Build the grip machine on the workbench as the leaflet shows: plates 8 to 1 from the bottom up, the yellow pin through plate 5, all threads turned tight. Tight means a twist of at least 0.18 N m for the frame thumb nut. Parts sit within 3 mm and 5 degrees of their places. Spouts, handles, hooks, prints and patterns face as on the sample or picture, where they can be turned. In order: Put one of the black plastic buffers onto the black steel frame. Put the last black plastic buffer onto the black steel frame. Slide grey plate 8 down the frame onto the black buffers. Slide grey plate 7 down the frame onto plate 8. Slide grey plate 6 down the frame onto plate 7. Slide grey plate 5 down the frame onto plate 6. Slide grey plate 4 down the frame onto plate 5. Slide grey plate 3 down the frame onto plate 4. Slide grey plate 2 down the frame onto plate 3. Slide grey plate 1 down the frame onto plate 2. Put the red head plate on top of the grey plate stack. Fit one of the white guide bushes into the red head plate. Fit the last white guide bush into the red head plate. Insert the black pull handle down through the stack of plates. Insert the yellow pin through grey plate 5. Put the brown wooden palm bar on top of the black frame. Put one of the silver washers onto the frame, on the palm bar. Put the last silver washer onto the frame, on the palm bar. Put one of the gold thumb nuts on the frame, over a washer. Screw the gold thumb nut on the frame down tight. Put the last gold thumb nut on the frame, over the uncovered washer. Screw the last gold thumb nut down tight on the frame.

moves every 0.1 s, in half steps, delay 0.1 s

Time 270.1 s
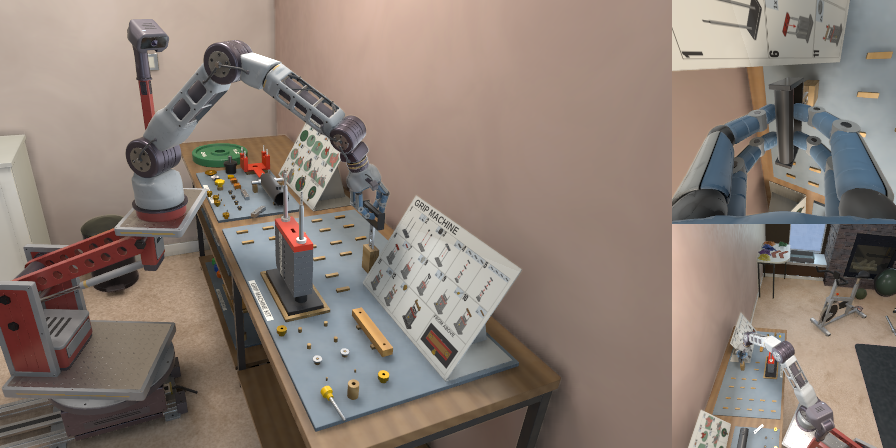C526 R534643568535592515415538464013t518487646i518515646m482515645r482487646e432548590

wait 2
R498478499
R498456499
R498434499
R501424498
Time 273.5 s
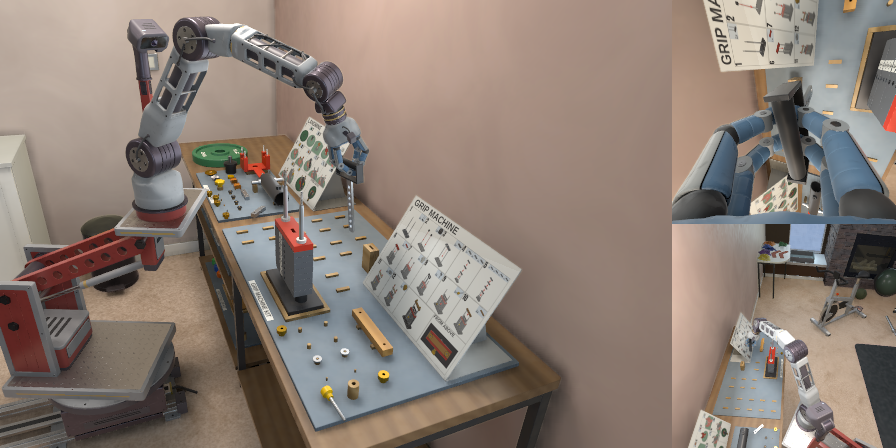C526 R517608558535592515415538464000t518494643i518503644m482509645r482499643e412534591

R498450499i500471480
R500450500
R498450499
R491454495
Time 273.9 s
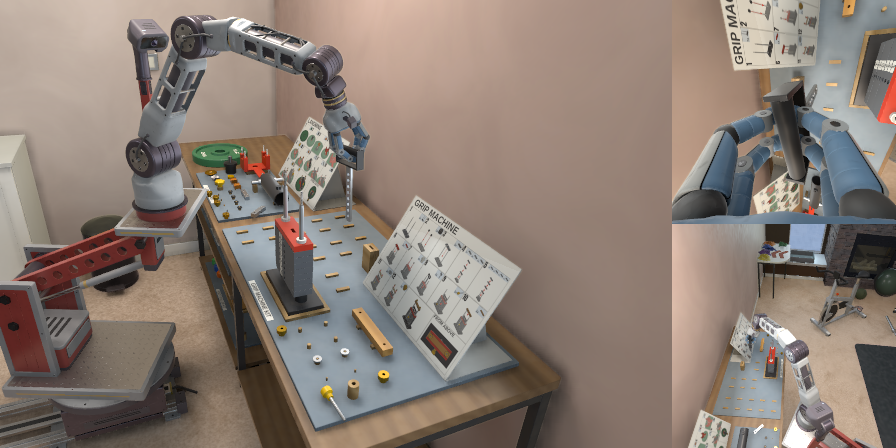C526 R517598558535592515415538464000t518494643i518503644m482509645r482499643e411533591

R483458489500502500500
R472468483500504500500
R464478478500504500500
R457490473500506500500
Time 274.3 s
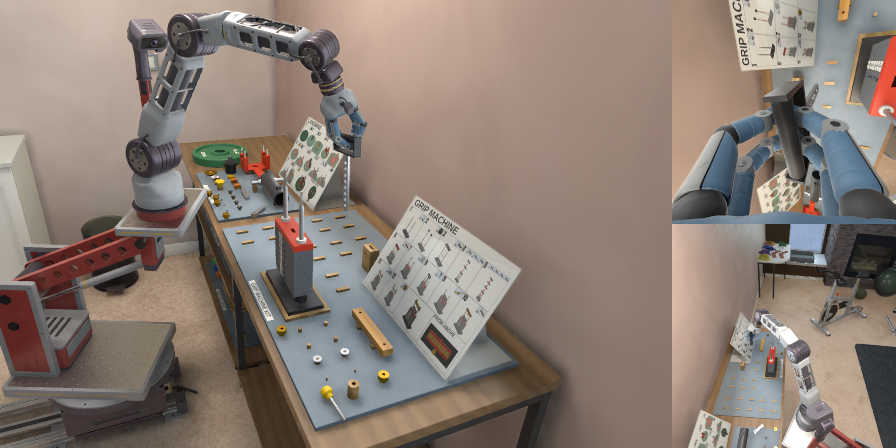C526 R514590556536592515414538465000t518494643i518503644m482509645r482499643e408531591

R455496472500506500500
R455498472499506502500
R457498473499504502500
R457498473500504500500
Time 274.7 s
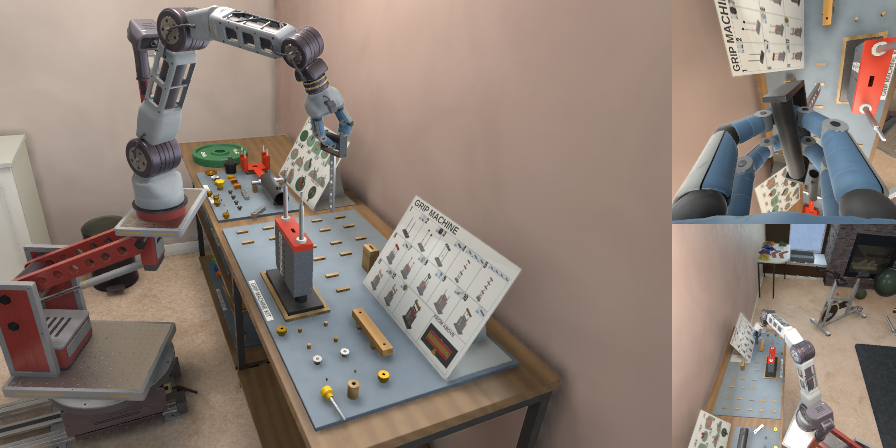C526 R504589550536592513413538469000t518494643i518503644m482509645r482499643e402528592

R455498472500506500500
R455498472499506502500
R457498473499506502500
R457498473500506500500
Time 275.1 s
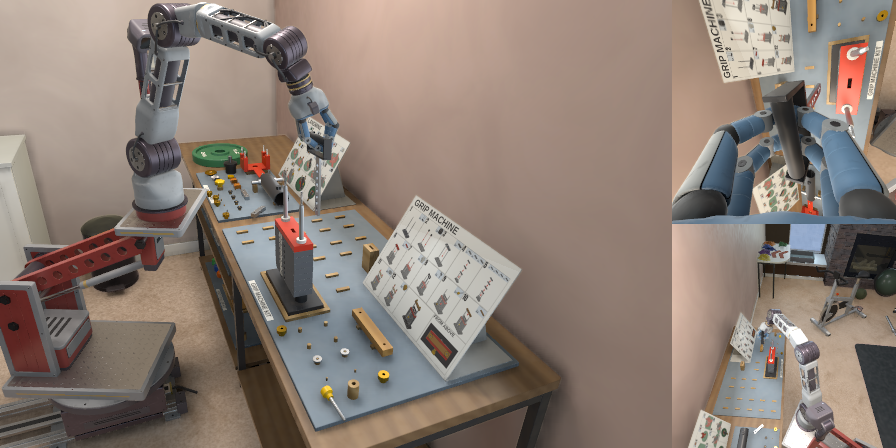C526 R495589544536592512412538472000t518494643i518503644m482509645r482499643e396526592

R455498472500506500500
R455500472
R459498474499504502500
R464506478499504502500
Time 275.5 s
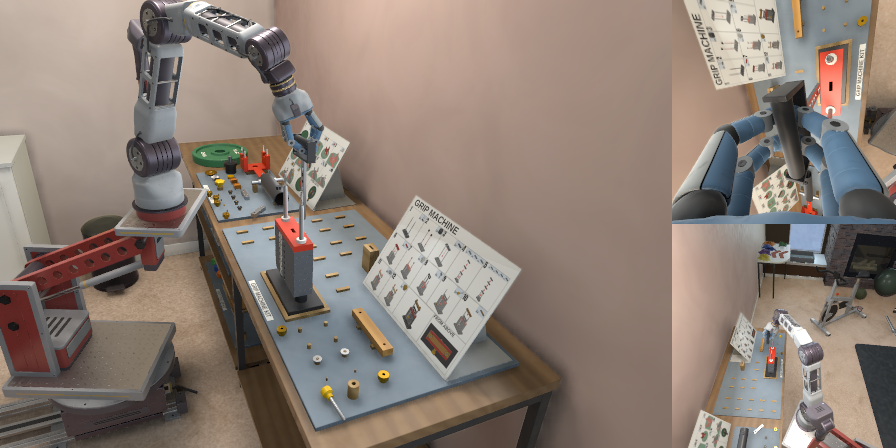C526 R486589538537592510411538476000t518494643i518503644m482509645r482499643e391524592

R472514483500504500500
R484520492
R494518498
R500510500
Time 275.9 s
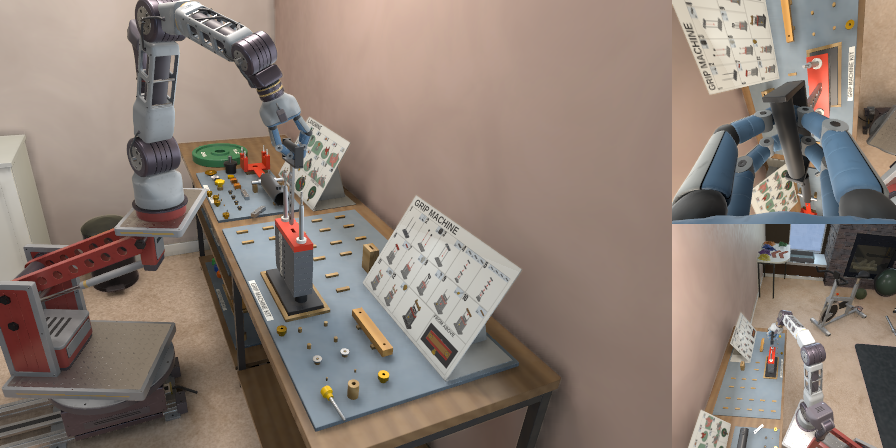C526 R480592535537592510410539478000t518494643i518503644m482509645r482499643e388524592

R500502500
hold
hold
R502502501504502501500
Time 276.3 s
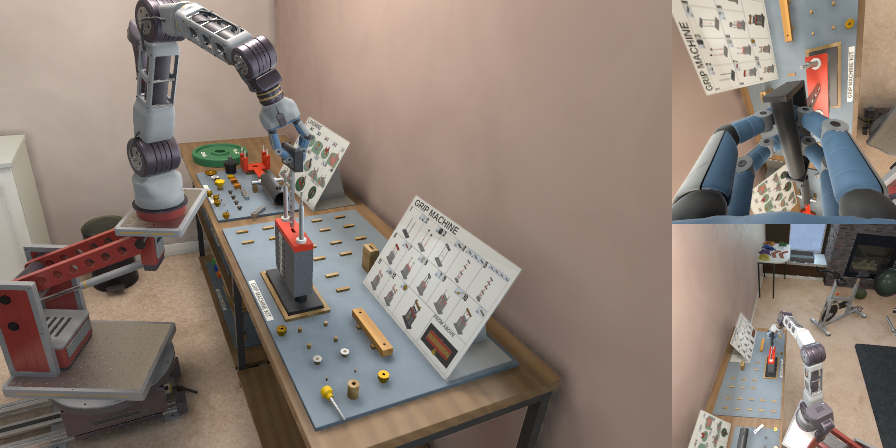C526 R480594535537592510410538478000t518494643i518503644m482509645r482499643e388524592

R506506500507502503500
R508508501509502505500
R507508503509502505500
hold
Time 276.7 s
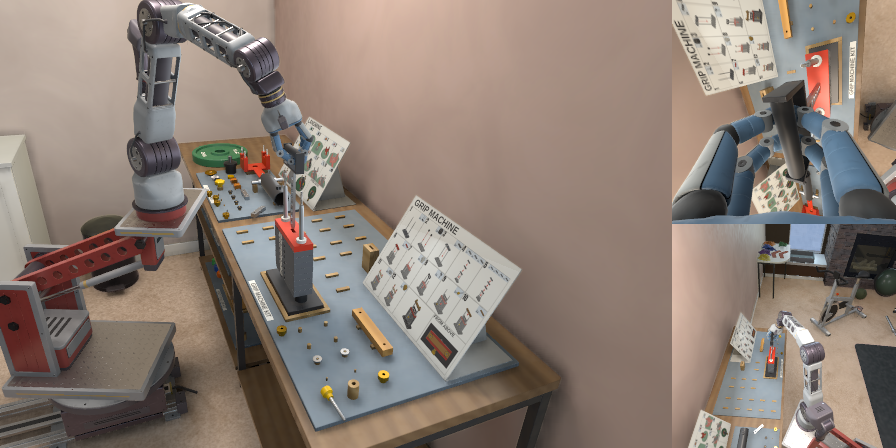C526 R481595535535593513409537480000t518494643i518503644m482509645r482499643e390525590

R502500501
hold
hold
hold
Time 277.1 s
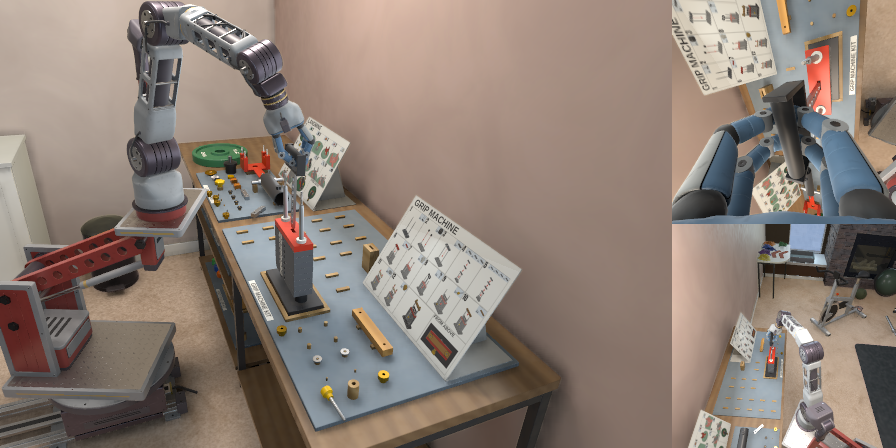C526 R482596535534593515409537482000t518494643i518503644m482509645r482499643e392525589

hold
hold
R500500500
hold
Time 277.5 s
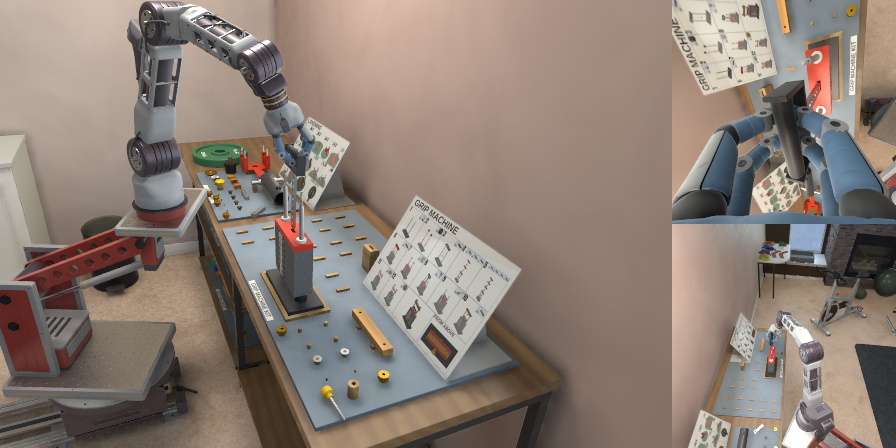C526 R482596535535593515409537482000t518494643i518503644m482509645r482499643e392525589

hold
hold
R499502502500498500500
R499504502
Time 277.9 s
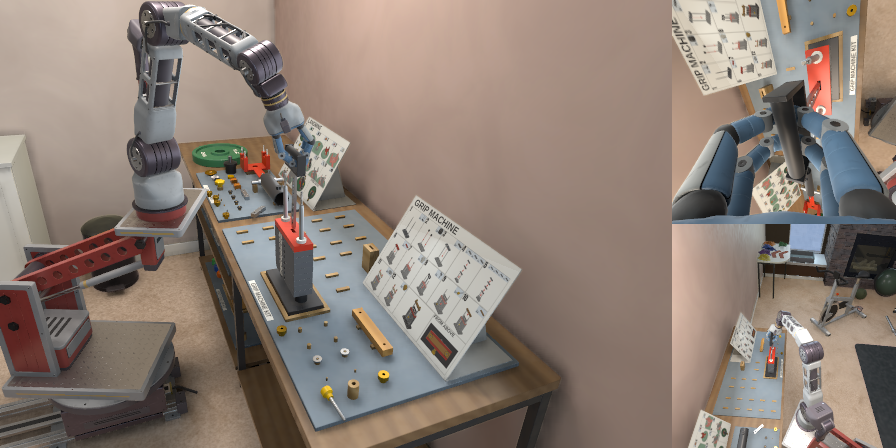C526 R482596535535593515409537482000t518494643i518503644m482509645r482499643e392525589

R500508500
R500508500
R500510500
R500508500
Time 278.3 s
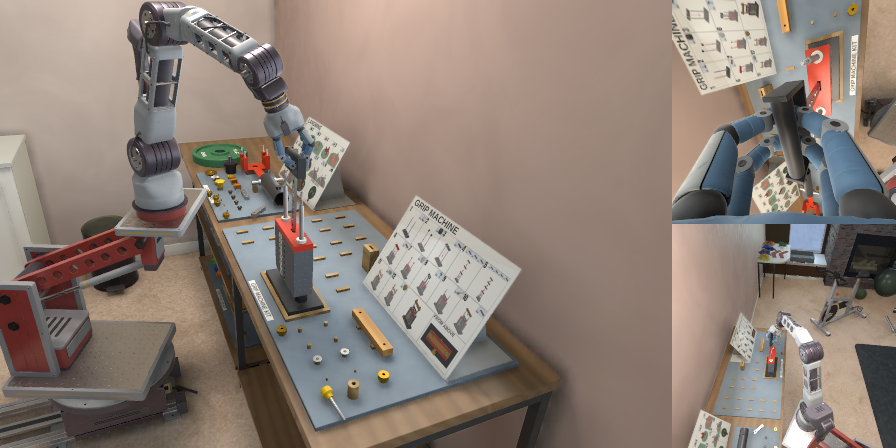C526 R482598536534593515409537481000t518494643i518503644m482509645r482499643e392526589

R500508500
R500508500
hold
hold
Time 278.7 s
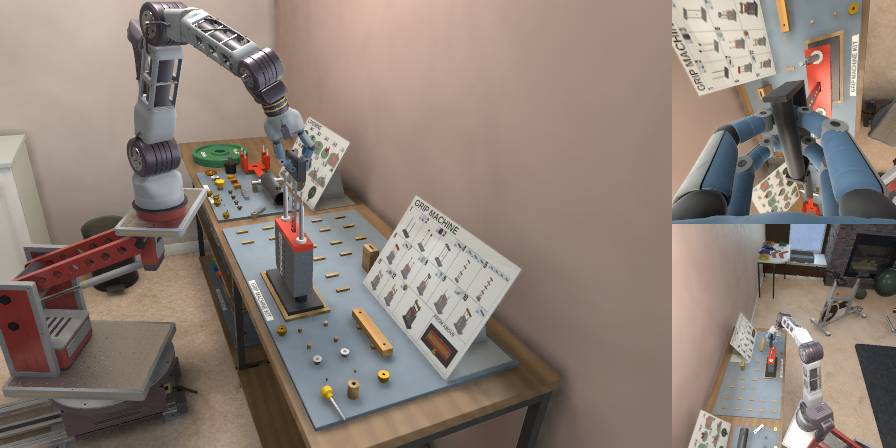C526 R482600536535593515409537481000t518494643i518503644m482509645r482499643e392526589

hold
R498514499
R496530499
R496540499
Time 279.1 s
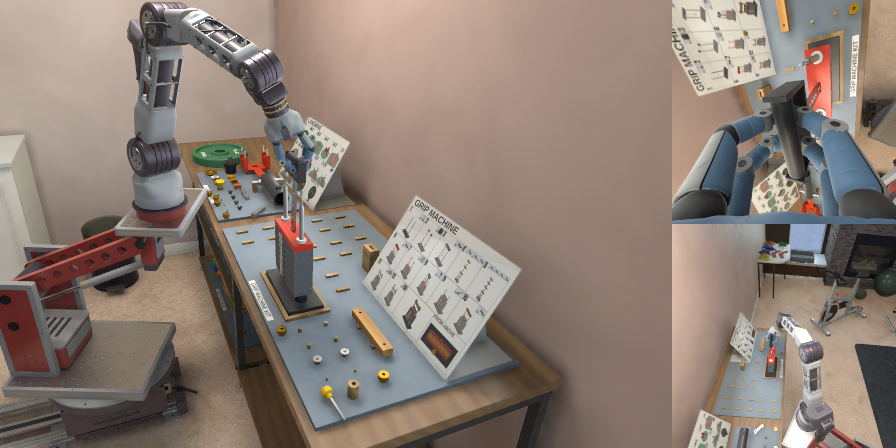C526 R482600536535593515409537481000t518494643i518503644m482509645r482499643e392526589

R496538499
R496538499
R496534499
R498520499
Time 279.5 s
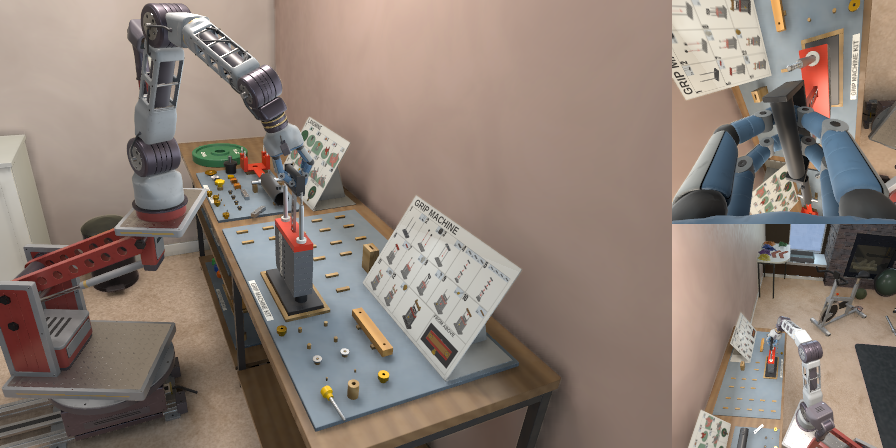C526 R482610535534593515409537481000t518494643i518503644m482509645r482499643e393527587

hold
hold
R500510500
R498522499
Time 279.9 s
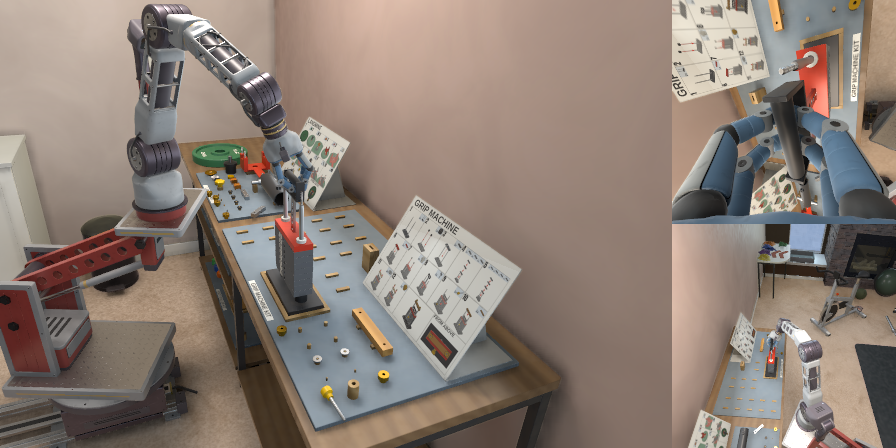C526 R481613535535593515409537481000t518494643i518503644m482509645r482499643e394527587

R498530499
R498530499
R498532499
R498530499
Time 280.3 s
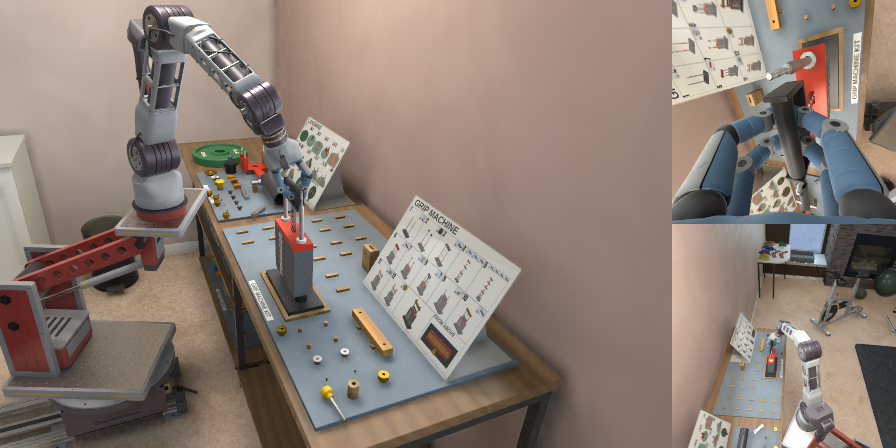C526 R481619535534593515409537481000t518494643i518503644m482509645r482499643e395528586

R498528499
R500524500
R498516499
hold
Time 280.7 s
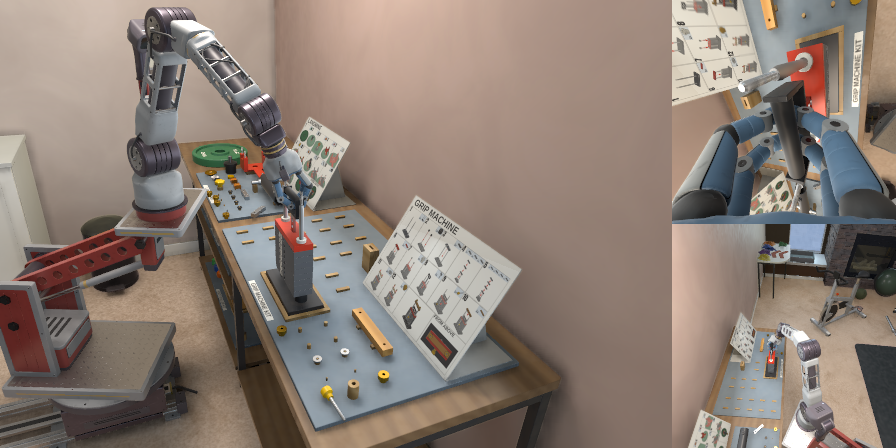C526 R481625535535593515409537481000t518494643i518503644m482509645r482499643e397529584

hold
hold
R500512500
R500526500
R500536500
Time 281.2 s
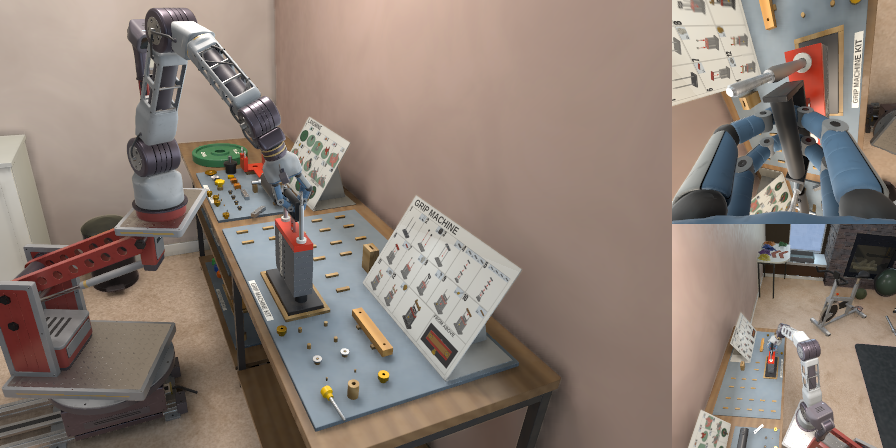C526 R481627535535593515409537481000t518494643i518503644m482509645r482499643e397529584

R499536502
R499536502
R500532500
R498522499
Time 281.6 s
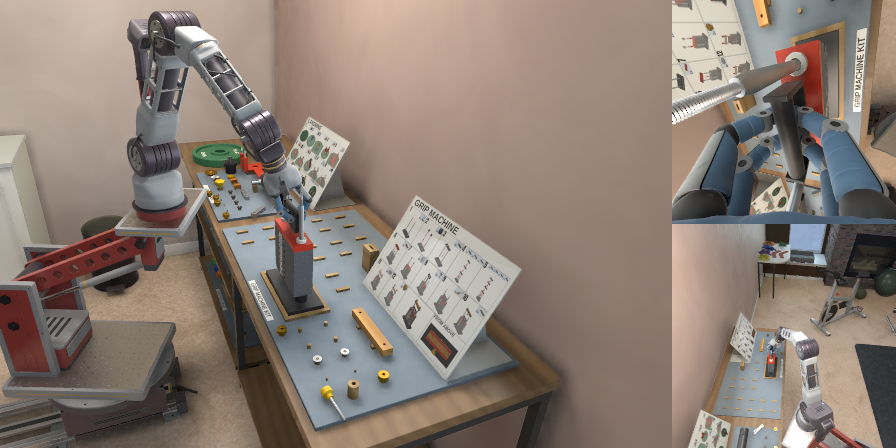C526 R481635535534593515409537481000t518494643i518503644m482509645r482500643e400531582

R498516499
R500508500
hold
R500500500
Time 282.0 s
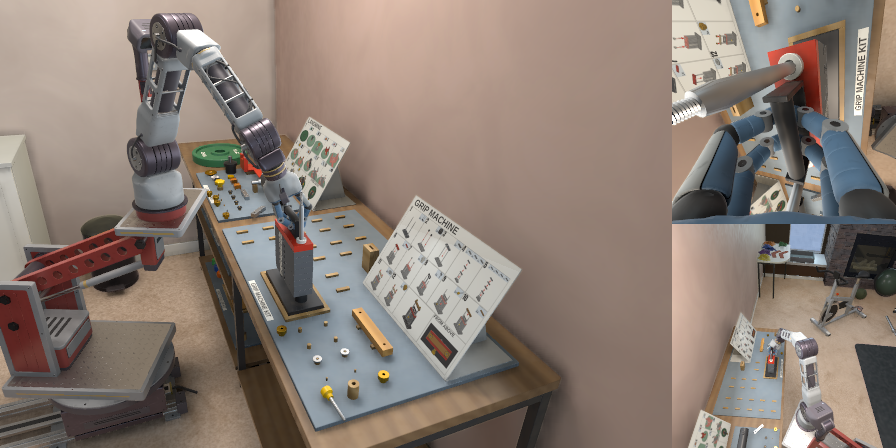C526 R481639535535593515409537481000t518494644i518503644m482509645r482499643e401532580

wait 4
Rt501519489i500472481m500469480r500527482
Rt501509494i500485490m500481489r500513491
Rt500493501i500507500m500502499r500491501
Rt500484503i500520503m500514502r500478504
Rt500484503i500520504m500515503r500479504
Rt500489502i500515503m500513502
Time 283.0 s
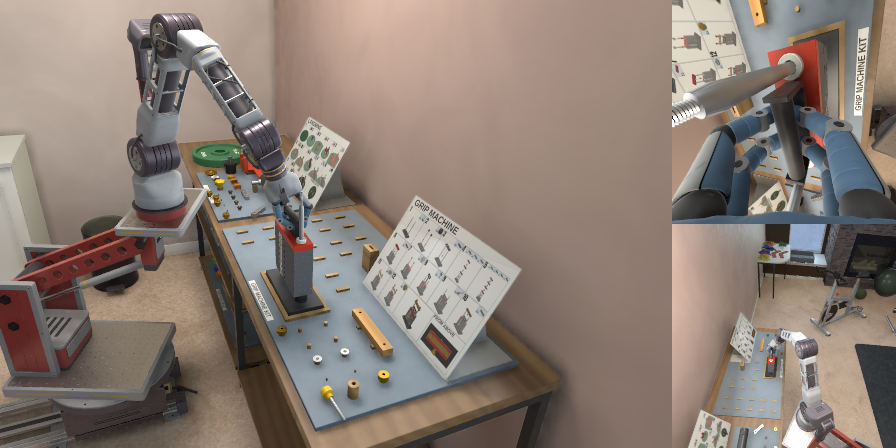C526 R481639535534593515409537481005t518488645i518508644m482511644r482492644e401532580

Rm500505501
Rm500501500r500498500
Rt500501500
hold
Rr500501500
Rt500501500m500499500
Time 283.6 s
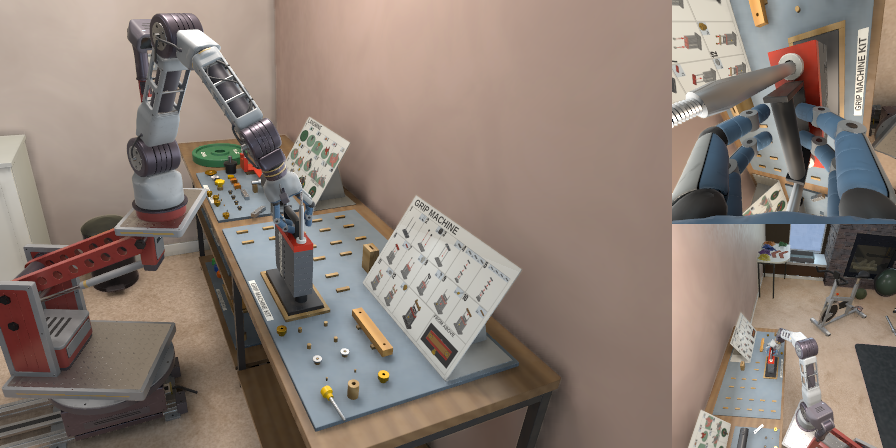C526 R481639535534593515409537481027t518478647i518520646m482522647r482478647e401532580

hold
Ri500503501
Rt500497500i500506501m500502500r500498500
R498498499t500495500i500510501m500505500r500495500
R494496498i500511501
R494496498i500510501m500503500r500497500
R494498498i500508501
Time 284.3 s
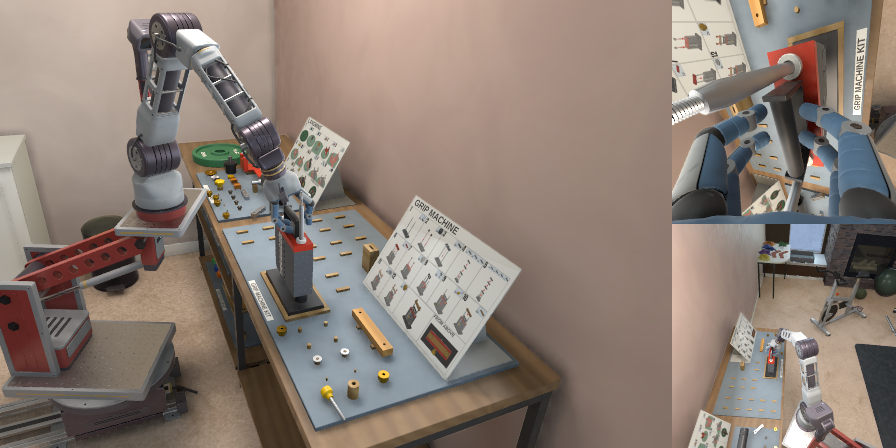C526 R480638535534593515409537481038t518474647i518527647m482526647r482474647e400531580

R496496499i500499500
R496496499i500496500
R498496499
R498498499
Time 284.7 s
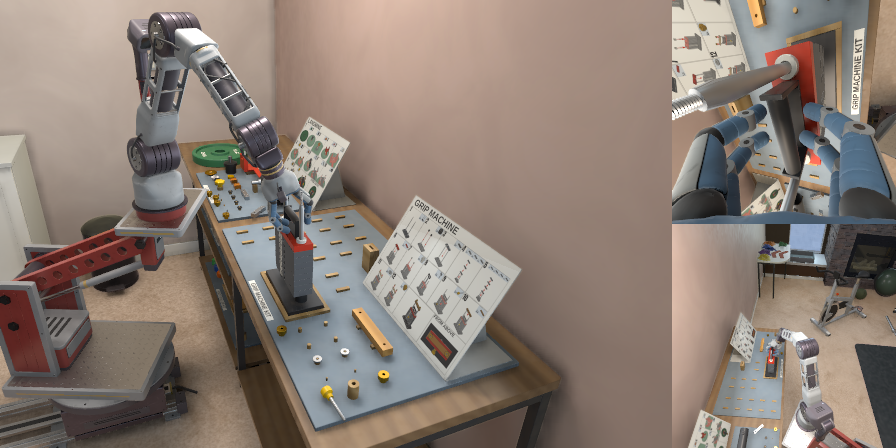C526 R480638534534593515409537481040t518473647i518529647m482526647r482474647e400531581

hold
hold
R493482497
R483460494
R465438485
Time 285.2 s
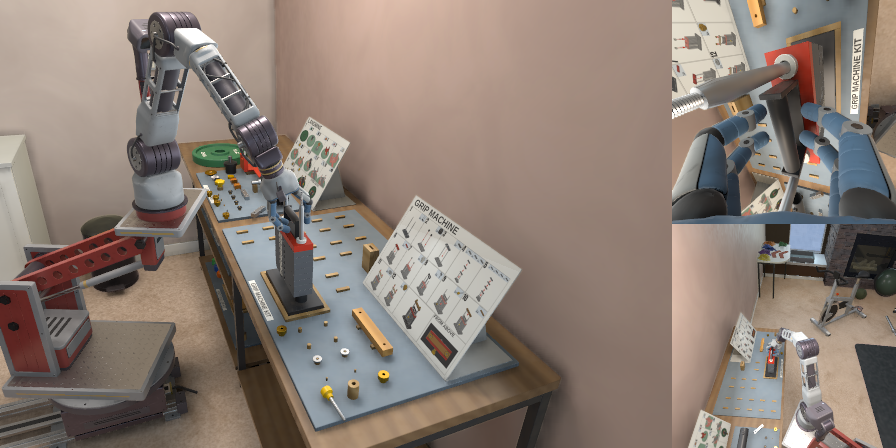C526 R479636534534593515409537481038t518473647i518527647m482526647r482474647e399531581

R450434474500498500500i500499500
R438446461494488500500
R439470447487476499500
R463500441480462501500
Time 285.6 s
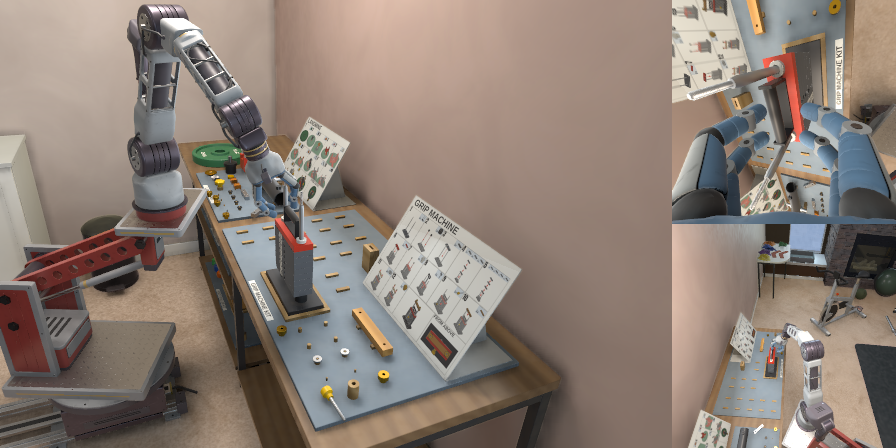C526 R469624529534593515410537477037t518473647i518527647m482526647r482474647e391527584

R490524443476452501500
R506536445471446502500
R507534443470446501500
R507534443470446499500
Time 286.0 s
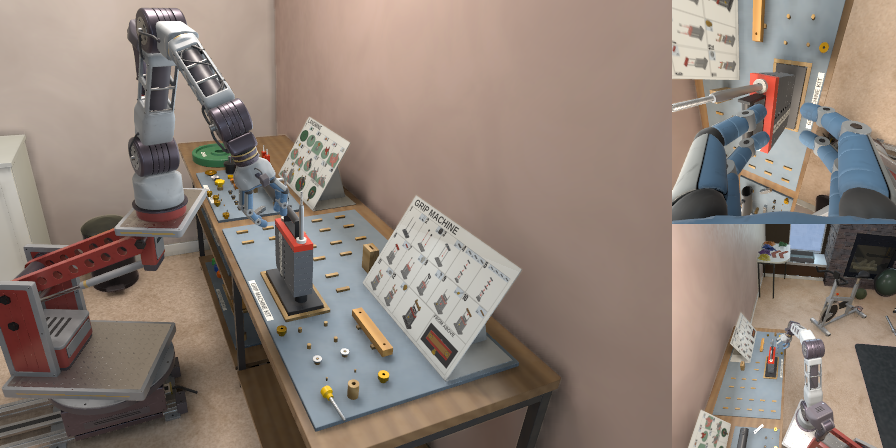C526 R465626518531595511420532449037t518473647i518526647m482526647r482474647e392529578

R506534445472446500500
R506534445472446500500
R506534445470446499500
R506534445470446499500
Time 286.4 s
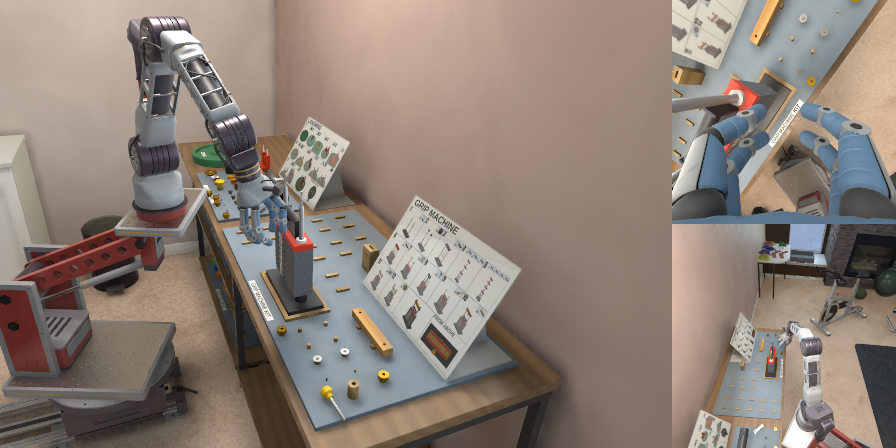C526 R466634505528596501451515414037t518473647i518526647m482526647r482474647e397534571

R506534445470446501500
R506536445470446501500
R506534445471444502500
R508534445471444502500
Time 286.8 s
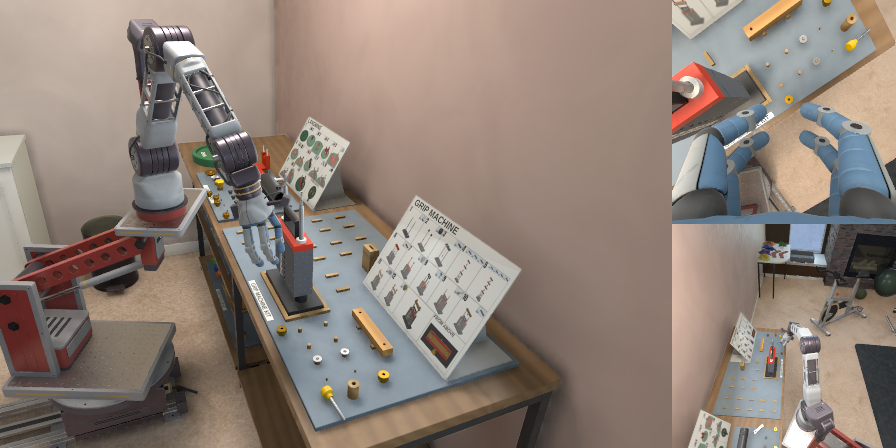C526 R468641493529595492489495401037t518473647i518526647m482526647r482474647e400539565

R513534445471446504500
R517532449472446506500
R522532448472446506500
R524532449471446508500
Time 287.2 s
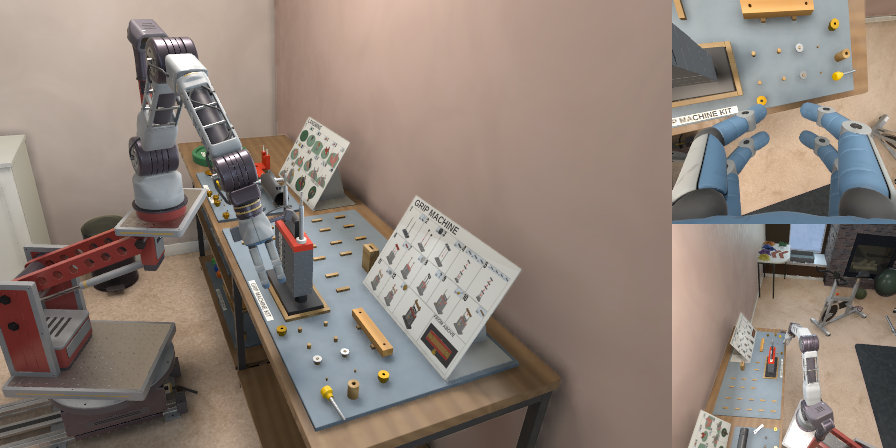C526 R470648481530594485528476407037t518473647i518526647m482526647r482474647e403545558

R526532450472446511500
R529530451472448513500
R533530453471448515500
R536530456470448516500
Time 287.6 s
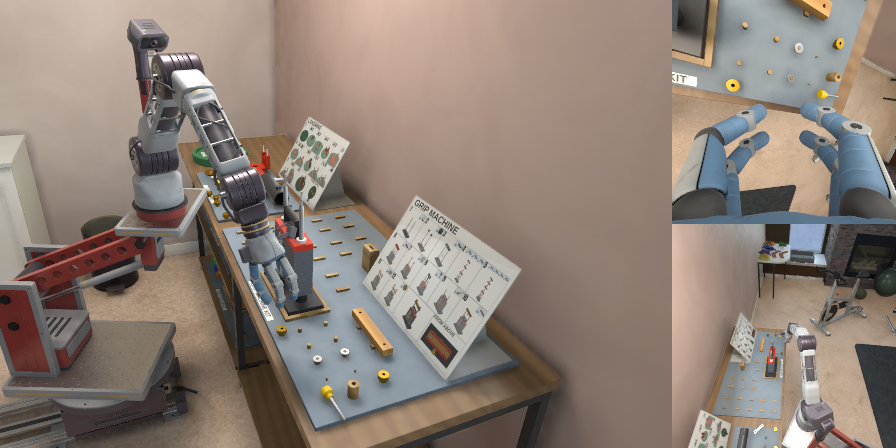C526 R475655470531593478563463432037t518473647i518526647m482526647r482474647e408553552

R539530455470448516500
R539530455470450516500
R539530455470450516500
R538528457470448516500
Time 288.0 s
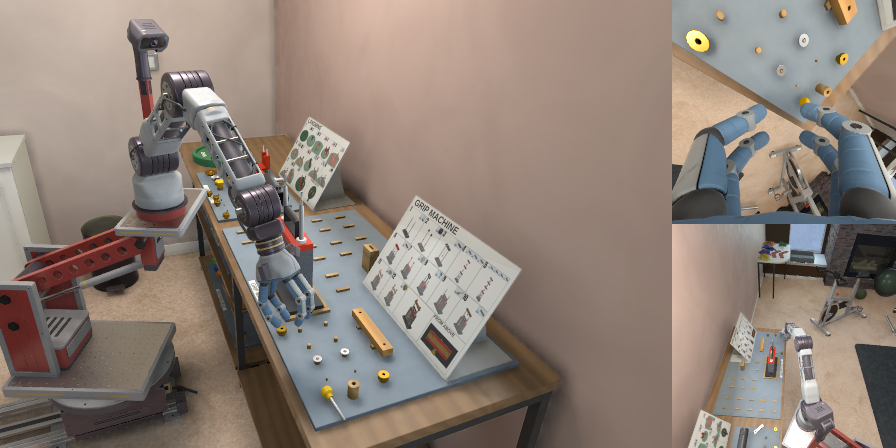C526 R483661460529591470587462468037t518473647i518526647m482526647r482474647e414563547

R539528455469448518500
R541530456469450518500
R541530456470450516500
R538530457472450517500
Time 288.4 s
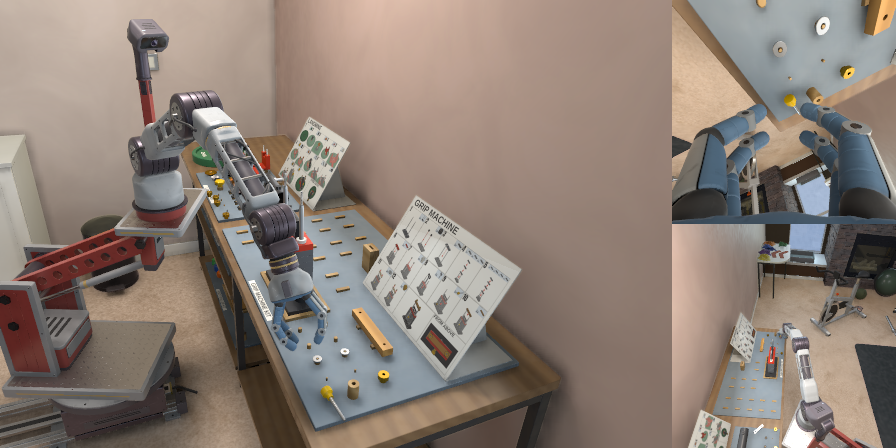C526 R492667451530588462595472510037t518473647i518526647m482526647r482474647e420574542

R533534459473454515500
R523540473481468510500
R512540485490482505500
R505528493
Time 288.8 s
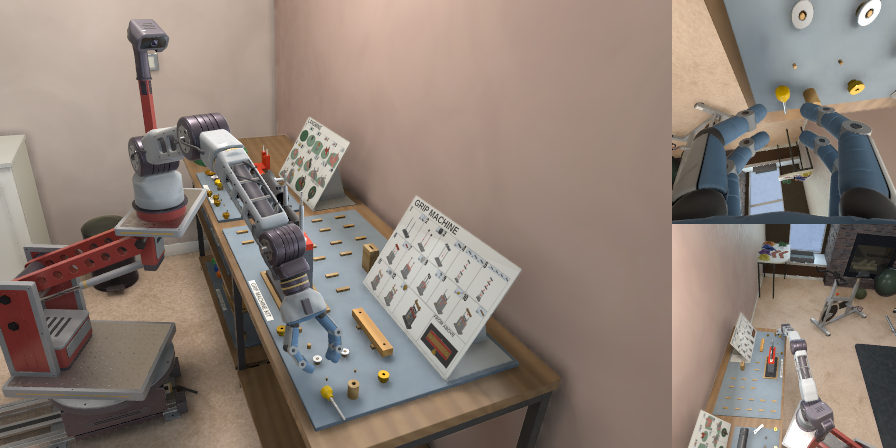C526 R499674442534584457589486544037t518473647i518526647m482526647r482474647e424586538

hold
hold
hold
R507514494500498500500
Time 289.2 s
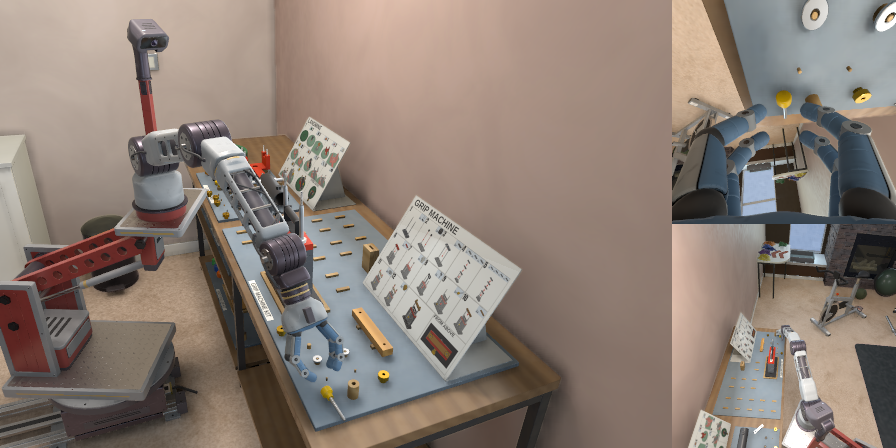C526 R499678442535583457588488547037t518473647i518526647m482526647r482474647e424589537

R512530485
R517542479500496500500
R517538477
R513534482
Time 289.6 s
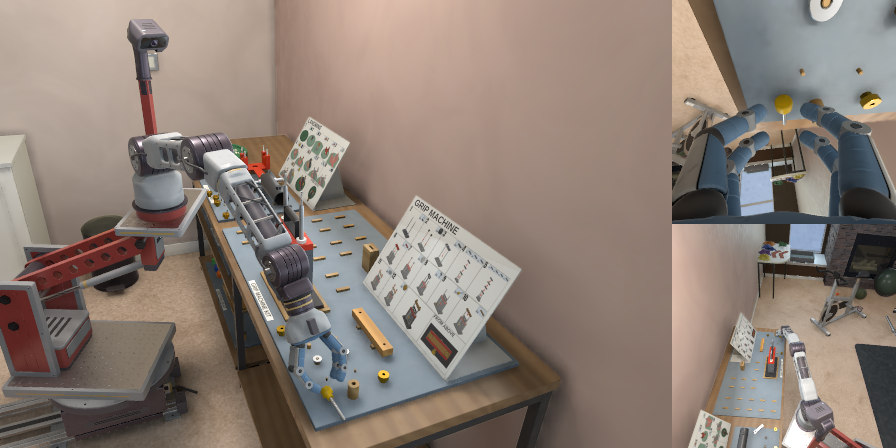C526 R502684438535583458587488548037t518473647i518526647m482526647r482474647e425596535

R511524489
R505512493
hold
R500502500
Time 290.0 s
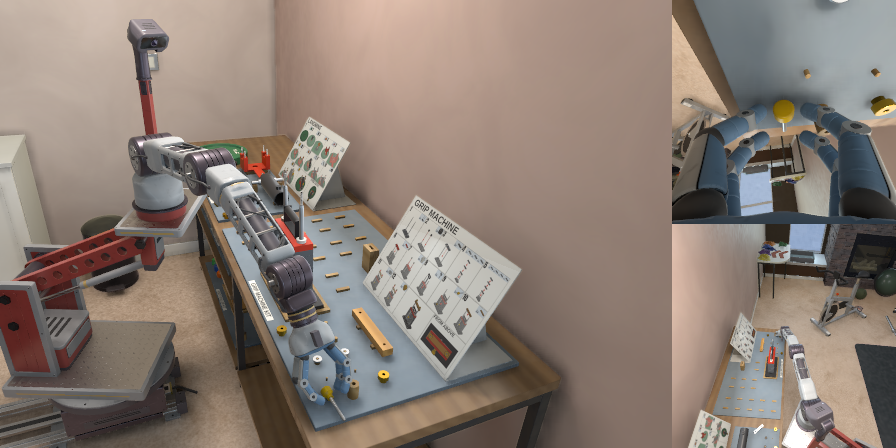C526 R504688436535583458587488548037t518474646i518526647m482526647r482474647e427606534

Rt500501501i500497500m500498500r500502500
Rt500504501i500494500m500494500r500505500
Rt500505500
Rt500506500i500494500m500494500r500505500
Rt500507500i500494500m500494500r500505500
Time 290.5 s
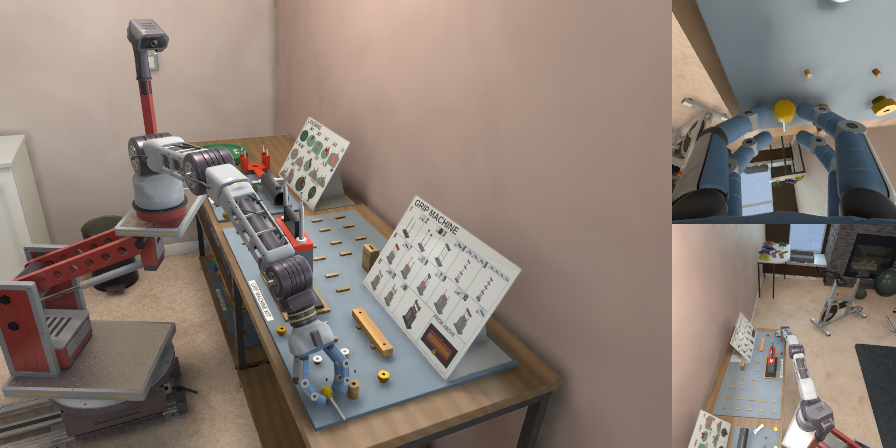C526 R503688436535583457587488548029t518477647i518521647m482522647r482478647e427606534

Rt500506500i500494500m500494500r500505500
Rt500506500i500494500m500494500r500505500
Rt500502499i500499499m500494500r500505500
Rm500494500r500505500
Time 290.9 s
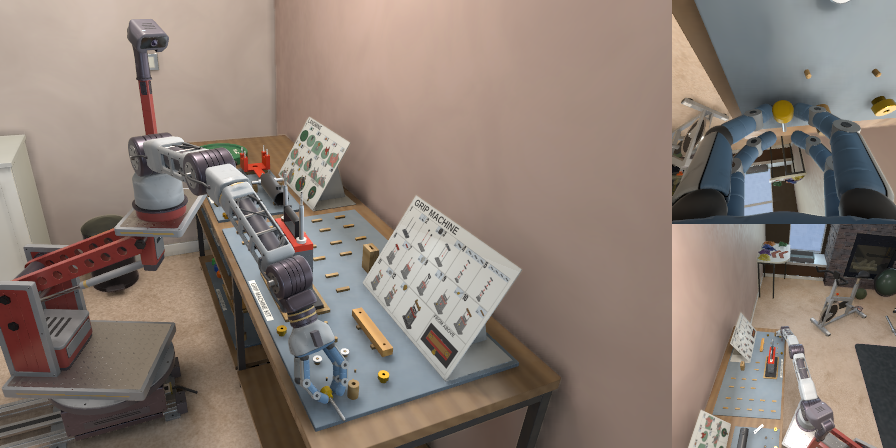C526 R503688436535583457587488549020t518481648i518517648m482515647r482483647e427606534

Rm500494500r500505500
Rm500494500r500505500
Rm500494500r500505500
Ri500499500m500495500r500506500
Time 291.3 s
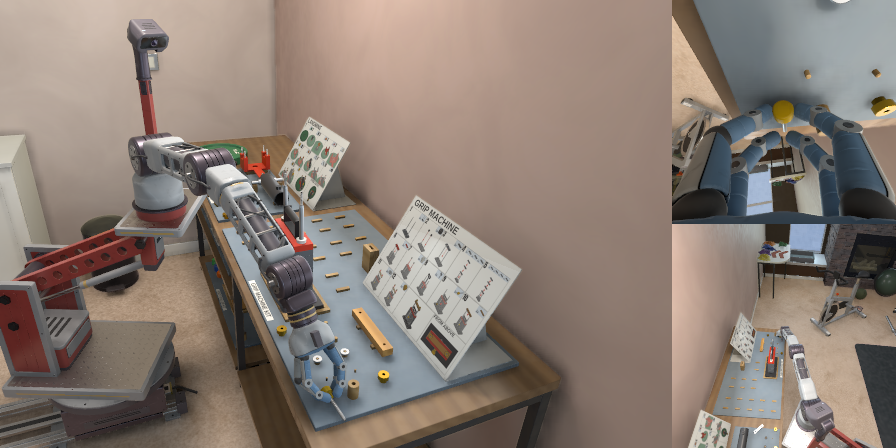C526 R504688436535583457587488549022t518481647i518518647m482508647r482489647e427606534

Rr500506500
Ri500498499m500498499r500502499
Rt500507497i500490496m500490495r500508495
Rt500512496i500483494m500483491r500515492
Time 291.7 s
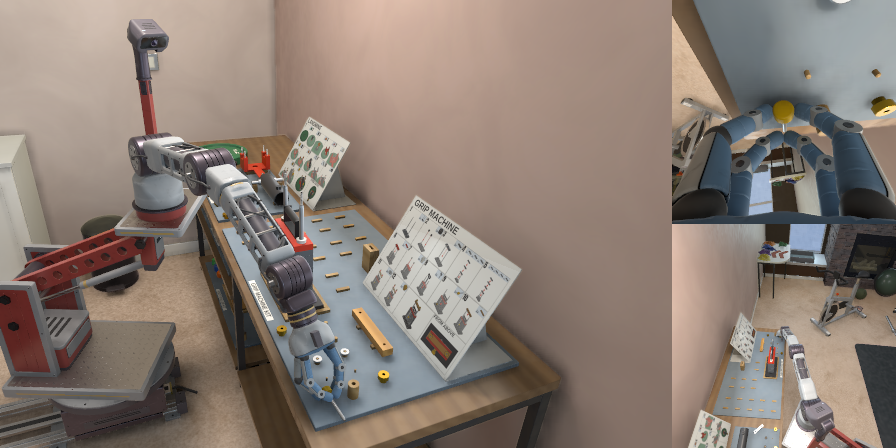C526 R504688436535583457587488549021t518481647i518518647m482506647r482492647e427606534

Rt500515494i500480492m500480489r500519490
Rt500510496i500486495m500487493r500513494
Rt500506498i500492497m500492496r500507497
hold
hold
Ri500491497
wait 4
R500482500
R500464500
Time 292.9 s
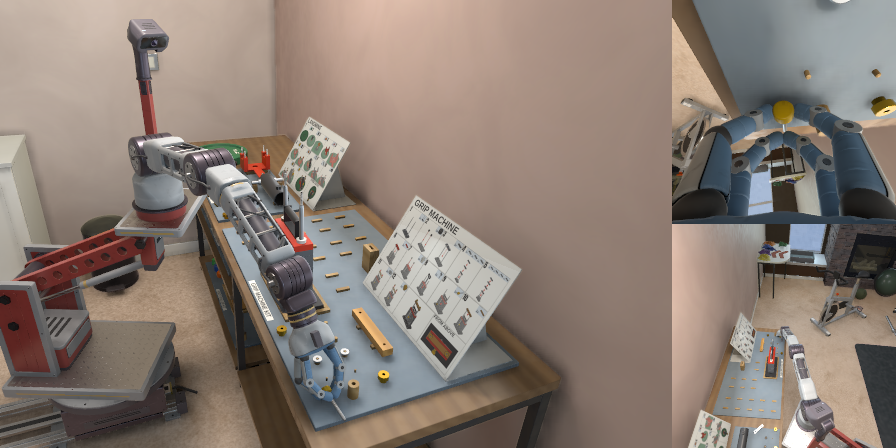C526 R504688436536583458587488549019t518482646i518517646m482504646r482493646e427606534

R495452507506508496500
R490454515514520490500
R484462524521534484500
R482476530527542480500
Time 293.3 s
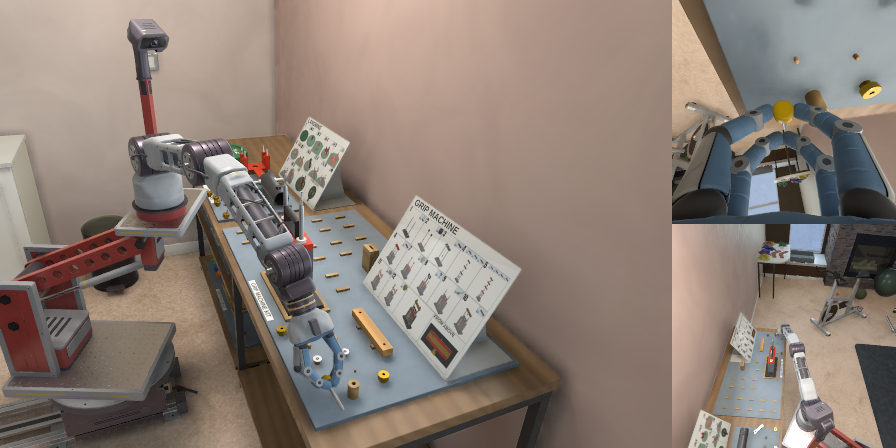C526 R503680438536584459589483542019t518482646i518517646m482504646r482493646e425598535

R481484533530546477500
R479484533532548478500
R478484535532548478500
R476484534532546478500
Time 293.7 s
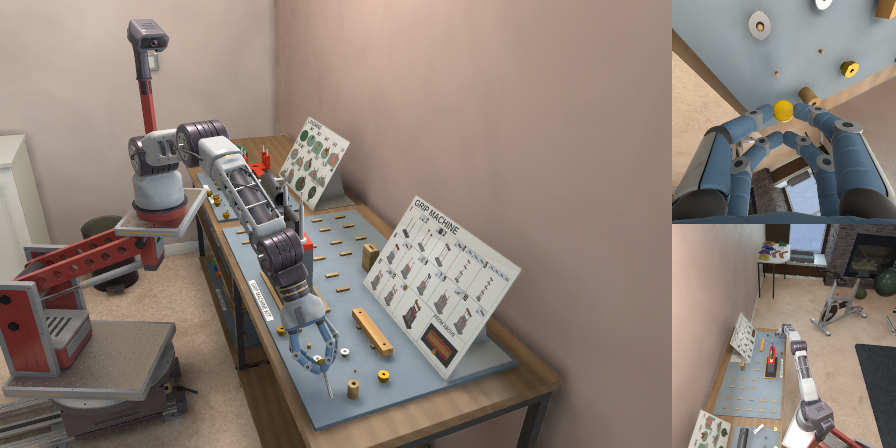C526 R499675444536586465593463506019t518482646i518517646m482504646r482493646e423588537

R476484534532546478500
R479486533531548480500
R479486533531548480500
R478488535531548480500
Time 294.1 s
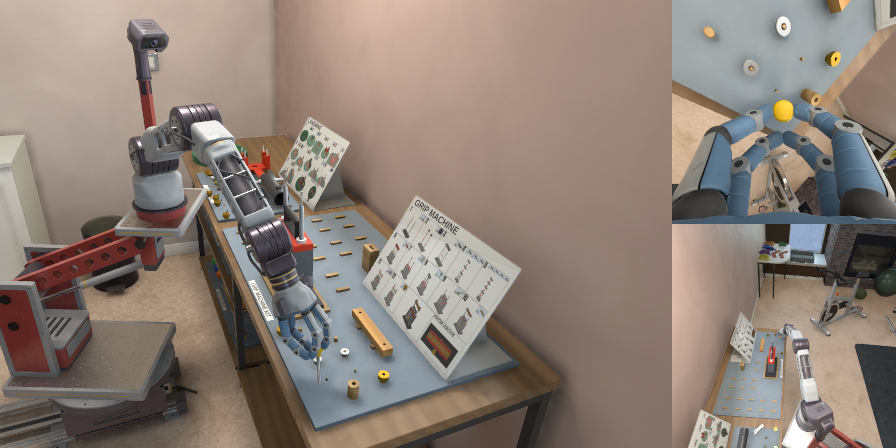C526 R494672452539587471581452466019t518482646i518517646m482504646r482493646e419578539

R476488536532548482500
R478490535532546482500
R478490535534546483500
R478494535534548485500
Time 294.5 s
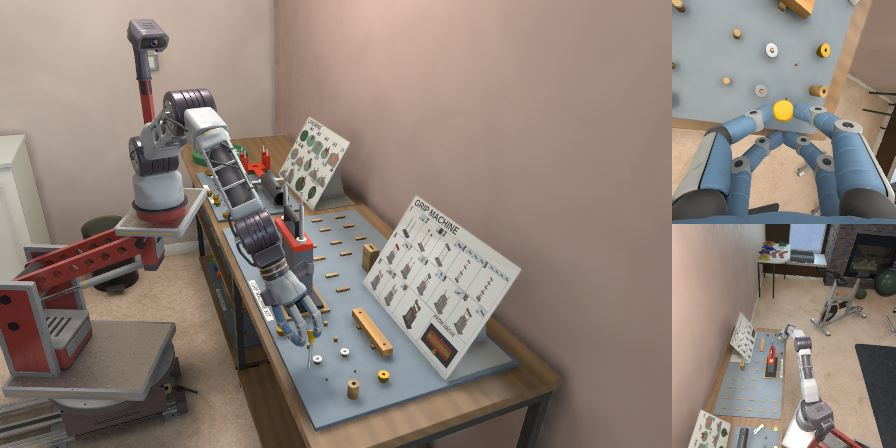C526 R490670459543588477556455431019t518482646i518517646m482504646r482493646e415570541

R476494536533548487500
R476496536535548488500
R476496536535548488500
R478498536535546488500
